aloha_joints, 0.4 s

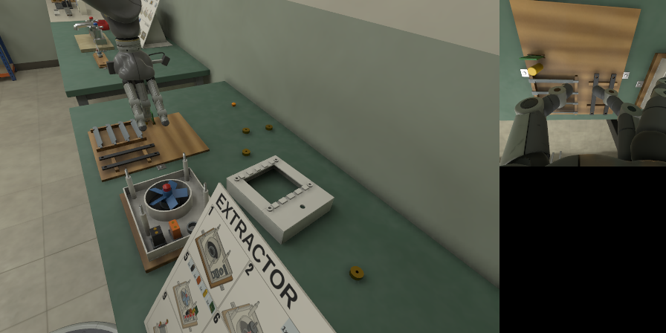R joints -64 48 -35 88 11 66 97, 531 379 109, -1 -5 -100, -7 -100 5, 35, tips 0 -30 176, 30 125 157, 0 28 178, -30 124 157. Torso joints 823. Base. Camera 344 -406 511, 48 62 -63, 81 -58 5
[-1.113, 0.835, -0.618, 1.536, 0.186, 1.144, 1.689, 0.23, 0.000, -0.030, 0.176, 0.030, 0.125, 0.157, 0.000, 0.028, 0.178, -0.030, 0.124, 0.157, 0.823, 0.000, 0.000, 0.000]

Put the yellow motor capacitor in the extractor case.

[-1.098, 1.010, -0.591, 1.190, 0.144, 1.323, 1.764, 0.23, 0.000, -0.030, 0.176, 0.030, 0.125, 0.157, 0.000, 0.028, 0.178, -0.030, 0.124, 0.157, 0.823, 0.000, 0.000, 0.000]
